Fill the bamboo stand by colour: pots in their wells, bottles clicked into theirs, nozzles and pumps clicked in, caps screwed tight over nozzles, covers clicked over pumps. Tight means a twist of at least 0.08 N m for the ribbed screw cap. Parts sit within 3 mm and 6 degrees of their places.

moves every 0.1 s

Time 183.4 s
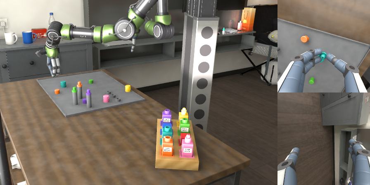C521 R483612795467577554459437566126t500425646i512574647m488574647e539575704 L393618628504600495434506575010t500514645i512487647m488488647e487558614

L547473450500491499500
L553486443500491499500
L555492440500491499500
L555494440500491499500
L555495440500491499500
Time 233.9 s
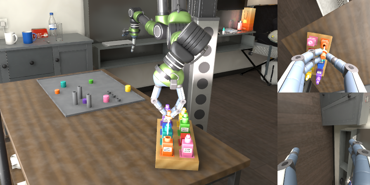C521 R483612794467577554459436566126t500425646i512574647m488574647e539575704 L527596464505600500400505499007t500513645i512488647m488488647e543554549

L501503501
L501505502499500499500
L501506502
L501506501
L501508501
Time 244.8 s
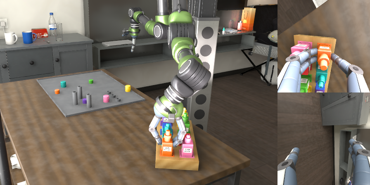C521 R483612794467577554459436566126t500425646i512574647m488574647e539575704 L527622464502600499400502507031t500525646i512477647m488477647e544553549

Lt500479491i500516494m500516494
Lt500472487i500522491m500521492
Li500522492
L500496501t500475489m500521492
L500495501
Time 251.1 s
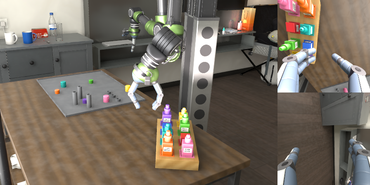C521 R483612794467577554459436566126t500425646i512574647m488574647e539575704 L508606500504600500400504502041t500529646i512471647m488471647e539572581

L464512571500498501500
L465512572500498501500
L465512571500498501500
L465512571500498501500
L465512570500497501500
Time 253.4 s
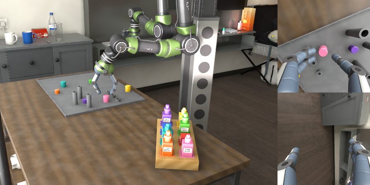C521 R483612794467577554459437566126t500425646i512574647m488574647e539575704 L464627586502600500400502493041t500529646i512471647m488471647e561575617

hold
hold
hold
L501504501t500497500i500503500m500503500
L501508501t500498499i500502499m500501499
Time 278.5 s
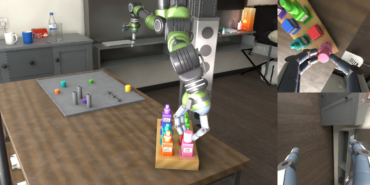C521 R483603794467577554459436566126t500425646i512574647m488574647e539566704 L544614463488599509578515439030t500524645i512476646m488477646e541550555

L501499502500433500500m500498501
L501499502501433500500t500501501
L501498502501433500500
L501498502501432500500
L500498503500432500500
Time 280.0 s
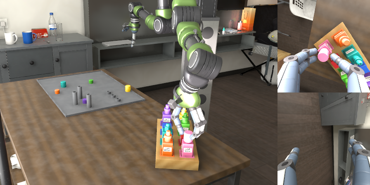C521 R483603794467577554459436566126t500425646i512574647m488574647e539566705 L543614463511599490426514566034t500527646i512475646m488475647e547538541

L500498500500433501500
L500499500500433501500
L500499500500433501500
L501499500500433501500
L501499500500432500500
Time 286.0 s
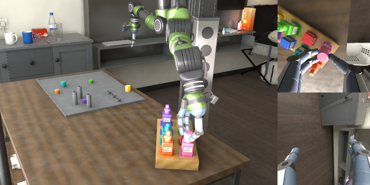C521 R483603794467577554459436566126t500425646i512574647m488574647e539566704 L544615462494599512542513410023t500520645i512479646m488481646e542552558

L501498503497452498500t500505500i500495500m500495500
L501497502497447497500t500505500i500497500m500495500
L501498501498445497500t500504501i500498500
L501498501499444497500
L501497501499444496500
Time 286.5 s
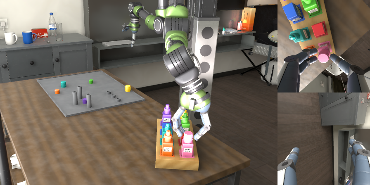C521 R483603794467577554459436566126t500425646i512574647m488574647e539566704 L544615463491600503593509465034t500526645i512475646m488475646e539548553

L500497502500444496500t500501500
L500497502500446496500
L500497502501451497500
L500498501501460497500
L501498501501474498500
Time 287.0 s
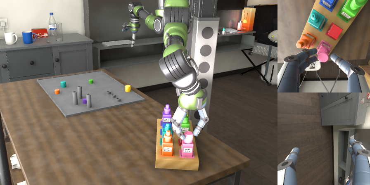C521 R483603794467577554459436566126t500425646i512574647m488574647e539566705 L544614463497600498591504541035t500527645i512475646m488475646e537536540

hold
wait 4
L501499501
hold
hold
L501500501t500495500i500505500m500504500
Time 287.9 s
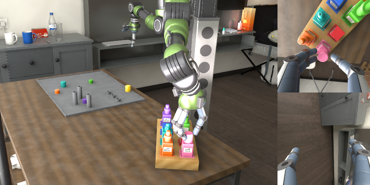C521 R483603794467577554459436566126t500425646i512574647m488574647e539566705 L544614463498600499586502551035t500527645i512475646m488475646e537533538

L501501500
L501501500m500504500
Lt500495500i500505500m500504500
Lm500504500
L501499501500502500500t500495500i500505500m500504500
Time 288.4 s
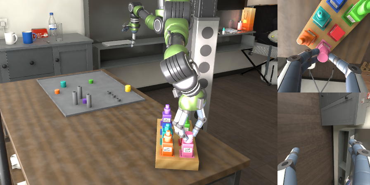C521 R483603794467577554459436566126t500425646i512574647m488574647e539566705 L544615463498600499586502551022t500520645i512481647m488480646e537532537

L501499501500513500500t500501500i500499500m500504500
L501500501500527500500t500494498i500505499m500504499
L500502501500543500500t500487495i500510497m500508497
L500502500500553500500t500481492i500514495m500512495
L501501500499559500500t500483493
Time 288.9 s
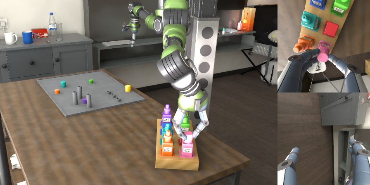C521 R483603794467577554459436566126t500425646i512574647m488574647e539566705 L544615463497600500600503509018t500518645i512482647m488483646e537541545

L501501500499560500500t500483493i500515495m500512496
L501501501499555500500
L500501500499545500500
L500500500499529500500
Li500517494m500509497
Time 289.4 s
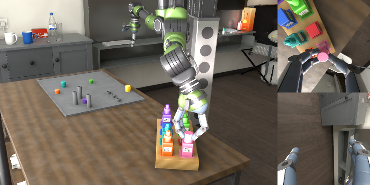C521 R483603794467577554459436566126t500425646i512574647m488574647e539566704 L544615462498600502579503439017t500517644i512481647m488486645e539552558

hold
hold
hold
L501500502500511500500
L501501502500522500500
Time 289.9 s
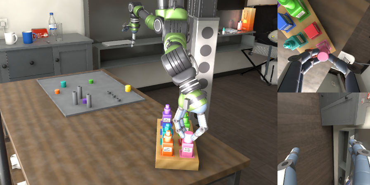C521 R483603794467577554459436566126t500425646i512574647m488574647e539566704 L544615462498600502573503432016t500517644i512481647m488487645e539552559

L501501501500529500500i500518493m500506498
L501501501499529500500
L501500501499521500500t500485494i500521492m500503499
hold
Li500523491
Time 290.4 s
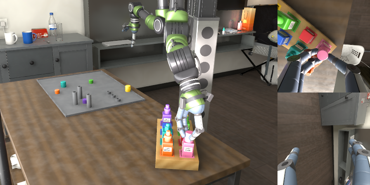C521 R483603794467577554459436566126t500425646i512574647m488574647e539566704 L543615462499600502549502413014t500515644i512479647m488490644e541555562

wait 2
Lt500493497i500512496m500501500
L502499501t500499500i500501500m500500501
L502498501t500502500i500499500m500498500
L501498502500499500500t500503500i500498500m500497500
L501498502500490500500t500504500i500497500m500495500
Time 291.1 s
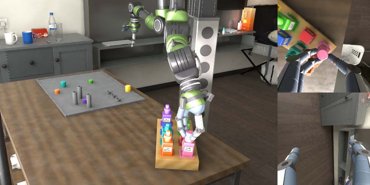C521 R483603794467577554459436566126t500425646i512574647m488574647e539566704 L544615462499600502549502413018t500518644i512476648m488489644e541555563

L500498502500478500500t500508500i500494499m500487501
L500498502500466500500t500509501m500482502
L500499502500458500500t500508501i500497499m500485502
L500499501500453500500m500493501
L500499501500452500500
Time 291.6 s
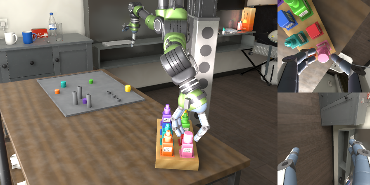C521 R483603794467577554459436566126t500425646i512574647m488574647e539566704 L544615463497600501584503446040t500528645i512471647m488471646e539551557

L500498501500457500500
L500499502500464500500t500501500
L500502502500477500500
L500507501
L501512501
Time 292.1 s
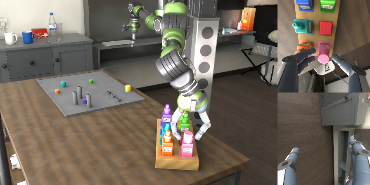C521 R483603794467577554459436566126t500425646i512574647m488574647e539566705 L543616463497600500600503492041t500529645i512471647m488471646e537545549

L501514500
L501513501
L500511501
hold
L500502501
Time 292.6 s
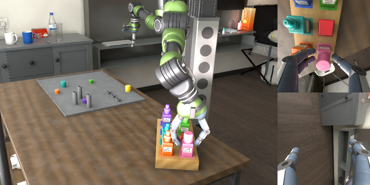C521 R483603794467577554459436566126t500425646i512574647m488574647e539566705 L543622463497600500600503492041t500530645i512471647m488471646e537543547

hold
hold
L501499501t500496500i500504500m500504500
Li500505500
Lt500496500i500505500m500504500
Lt500496500i500505500m500504500
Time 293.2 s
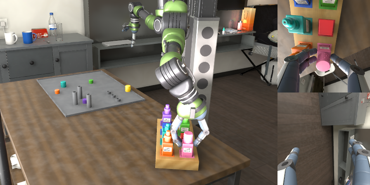C521 R483603794467577554459436566126t500425646i512574647m488574647e539566705 L543622463497600500600503492033t500526645i512476647m488475646e537543547

Lt500496500i500505500m500504500
Lt500501500i500501500m500504500
Lt500495498i500504498m500503499
Lt500484494i500512496m500511497
Lt500474489i500519493m500518494
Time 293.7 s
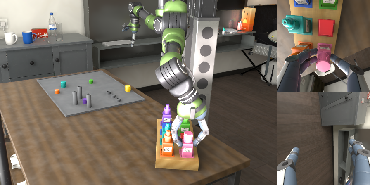C521 R483603794467577554459436566126t500425646i512574647m488574647e539566705 L543622463497600500600503492029t500523644i512477646m488477646e537543547

Lt500474489i500521493m500520493
Li500522492
L501497501
L501495501
L501494501m500521492
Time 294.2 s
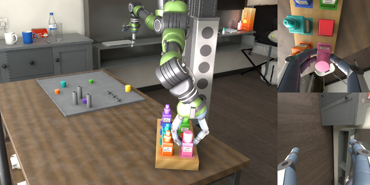C521 R483603794467577554459436566126t500425646i512574647m488574647e539566705 L543621463497600500600503492028t500522644i512477646m488477646e537543547

L501494501
hold
L501499501
hold
hold
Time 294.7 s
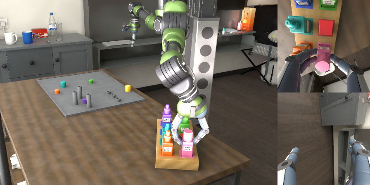C521 R483603794467577554459436566126t500425646i512574647m488574647e539566705 L543621463497600500600503492028t500522644i512477646m488477646e537544548

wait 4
L501501501500499500500
L501502501500498501500
L501503501
L501502501
L501502501
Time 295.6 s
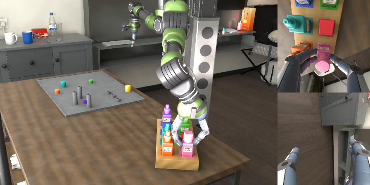C521 R483603794467577554459436566126t500425646i512574647m488574647e539566705 L544622463496600500600504494028t500522644i512478646m488477646e537543547

L501501501
L501502501
L501505502
L501509503
L501513505
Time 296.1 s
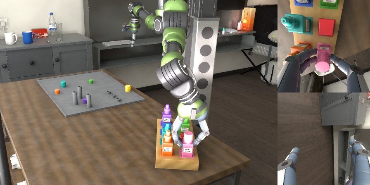C521 R483603794467577554459437566126t500425646i512574647m488574647e539566704 L544622463496600499600504493027t500522644i512478646m488477646e537542546

L500517506
L500521507
L500521507i500521493m500520494
hold
L501515506
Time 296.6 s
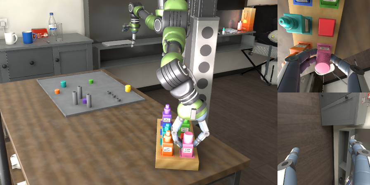C521 R483604795466577554459437566126t500425646i512574647m488574647e539566704 L544623463496600498600504493027t500522643i512477645m488477645e537542546

L501510504
L500506503
L500504502
L500503502
hold
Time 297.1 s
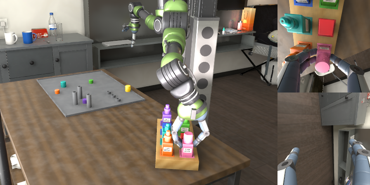C521 R483603794467577554459437566126t500425646i512574647m488574647e539566704 L544623463496600499600504494028t500522643i512477646m488477646e537543547

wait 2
L500501502t500481494i500517495m500516495
L501498501t500487497i500512497m500511497
L501497501t500491498i500509498m500507498
L501496501t500493499i500507499m500505499
L500495501t500495499i500505499m500504499
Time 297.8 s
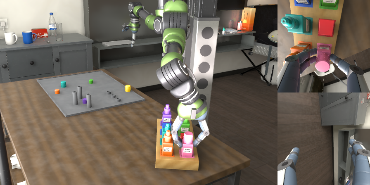C521 R483603794467577554459436566126t500425646i512574647m488574647e539566704 L544622463496600500600504494030t500523644i512476647m488476646e537543547

L500494501t500497500i500505499m500503500
Li500504499m500503500
Lt500498499i500503499m500502499
L501497501t500498499m500502499
Li500502499m500501499
Lt500498500m500501500
Lt500499500i500502500m500501500
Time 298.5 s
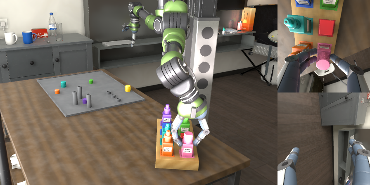C521 R483603794467577554459436566126t500425646i512574647m488574647e539566705 L544621463496600500600504494032t500525645i512476647m488475647e537543547

L501498501i500501500
L501497501t500501500i500499500m500499500
L501497501t500502500i500498500m500498500
L501494501t500504500i500497500m500497500
L501484502m500497500
L500470502500499501500i500497500m500498500
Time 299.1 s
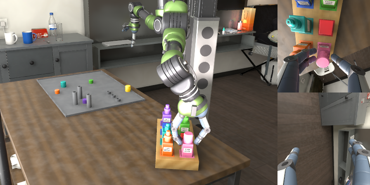C521 R483603794467577554459436566126t500425646i512574647m488574647e539566705 L544619463496600500600504494038t500528645i512473647m488473647e537544548

L499452502500494501500t500501500
L495440504500488500500t500501500
L478441511500482500500
L458453520498478501500
L440473528487476504500
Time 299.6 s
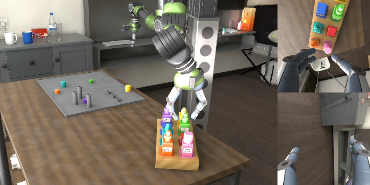C521 R483603794467577554459436566126t500425646i512574647m488574647e539566705 L537597466496600498599505512041t500529645i512471647m488472647e535545550

L432488534474476508500
L429499539469477513500
L429502541470477518500
L429504542478478522500
L429506542484479525500
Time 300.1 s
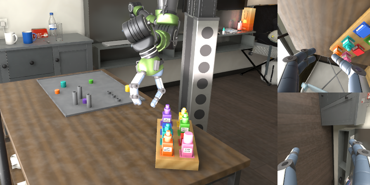C521 R483603794467577554459437566126t500425646i512574647m488574647e539566704 L506594480485589456586533539041t500529645i512471647m488472647e530560575

L431507543492480527500
L433507545498480528500
L437506548504480527500
L441506551508481526500
L448506553513481524500
